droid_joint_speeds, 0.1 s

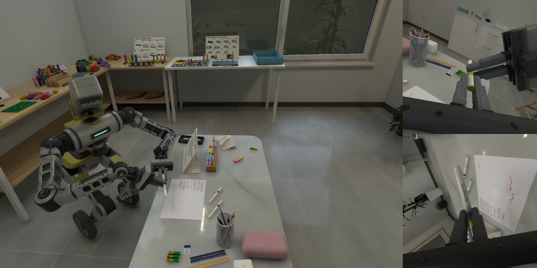R joints 72 33 -71 99 68 -48 110, 546 9 191, 47 65 -60, -48 -38 -79, 10. L joints 37 40 -52 116 17 -27 44, 523 37 188, 74 -66 -13, -64 -75 13, 10. Torso joints 35. Base. Camera 1214 -544 919, -53 69 -49, 80 59 -4

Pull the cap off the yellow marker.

[0.00, 0.01, 0.01, -0.06, 0.07, 0.02, -0.10, 1.00, -0.07, 0.09, 0.05, 0.12, 0.00, -0.01, 0.02, 1.00, 0.000, 0.000, 0.000, 0.00]
